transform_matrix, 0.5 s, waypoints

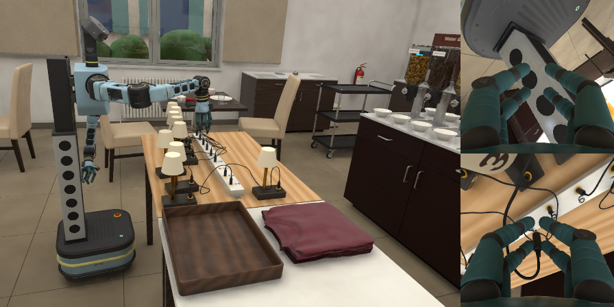R 540 -404 992, 11 -4 -99, 61 79 4, 4, tips 18 -10 131, 19 10 131, -19 12 132, -19 -11 132. L -26 223 473, -10 -77 -63, 66 -53 53, 17, tips 19 17 131, 19 -17 131, -19 -16 131, -19 17 131. Base. Camera 17 -1896 1465, 38 85 -36, 92 -39 7
right matrix: -0.781 0.615 0.109 0.540 0.615 0.788 -0.036 -0.404 -0.108 0.039 -0.993 0.992; gripper: 0.004; thumb: 0.018 -0.010 0.131; index: 0.019 0.010 0.131; middle: -0.019 0.012 0.132; ring: -0.019 -0.011 0.132
left matrix: 0.741 0.664 -0.100 -0.026 0.368 -0.526 -0.767 0.223 -0.561 0.532 -0.634 0.473; gripper: 0.017; thumb: 0.019 0.017 0.131; index: 0.019 -0.017 0.131; middle: -0.019 -0.016 0.131; ring: -0.019 0.017 0.131
base: 0.000 0.000 0.000

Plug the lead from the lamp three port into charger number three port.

right matrix: -0.898 0.315 0.308 0.562 0.326 0.945 -0.017 -0.526 -0.297 0.085 -0.951 0.933; middle: -0.019 -0.009 0.122; ring: -0.019 0.009 0.121
left matrix: 0.741 0.664 -0.100 -0.026 0.368 -0.526 -0.767 0.223 -0.561 0.531 -0.634 0.473; gripper: 0.018; thumb: 0.019 0.016 0.131; middle: -0.019 -0.017 0.131
